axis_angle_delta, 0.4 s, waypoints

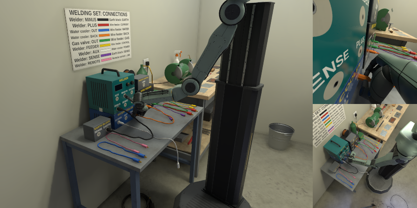R 196 -591 831, 10 -46 -88, -98 -20 0, 2, tips 21 41 127, 25 71 131, 8 54 75, -14 52 67. Base. Camera 1125 482 1480, -68 -63 -37, -68 73 0

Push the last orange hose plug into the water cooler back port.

position: 0.0 0.1 0.0; rotation: -0.09 0.10 0.99 0.1; gripper: 0.5; thumb: 0.0 -0.2 0.0; index: 0.0 0.2 0.0; middle: 0.0 0.0 0.0; ring: 0.0 0.0 0.0
base: 0.0 0.0 0.0
